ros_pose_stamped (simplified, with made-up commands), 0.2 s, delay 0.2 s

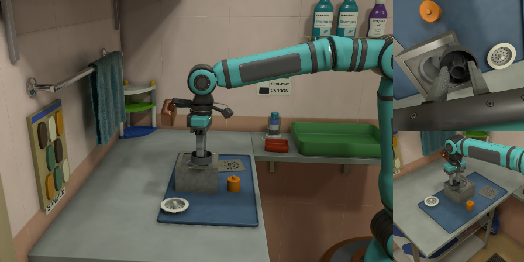R 719 37 151, 0 1 -100, 14 99 1, 33. Camera 642 1144 607, 8 -94 -33, -100 -8 0
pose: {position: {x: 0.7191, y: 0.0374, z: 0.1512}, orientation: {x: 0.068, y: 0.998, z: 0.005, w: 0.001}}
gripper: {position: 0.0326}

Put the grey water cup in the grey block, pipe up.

pose: {position: {x: 0.7348, y: -0.0227, z: 0.1433}, orientation: {x: 0.064, y: 0.998, z: 0.001, w: 0.001}}
gripper: {position: 0.0000}
